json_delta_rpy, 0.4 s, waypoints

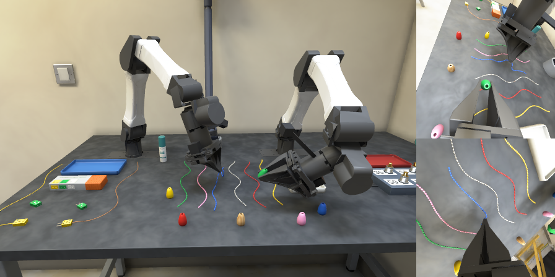R 302 22 54, 14 32 -94, 42 84 35, 0. L 414 124 90, -24 -76 -61, -97 17 17, 19. Camera 957 -23 378, -94 2 -33, 2 100 -1

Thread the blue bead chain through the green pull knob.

{"right": {"position": {"x": 26.6, "y": -9.7, "z": 39.5}, "rotation": {"roll": 20.5, "pitch": -14.3, "yaw": 9.4}}, "left": {"grip": 0.22}}
